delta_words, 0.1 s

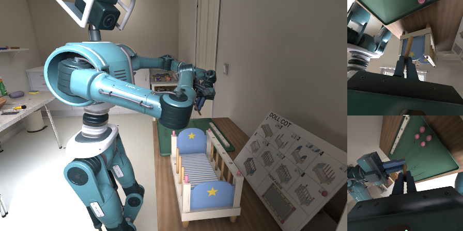R 95 271 915, 21 75 62, -39 65 -65, 8. L 122 320 956, -39 65 -65, 83 -5 -55, 8. Base. Camera 1352, 0 35 94, 100 0 0

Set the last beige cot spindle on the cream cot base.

R right 0 tipaway 0 close 8 L near 1 open 18
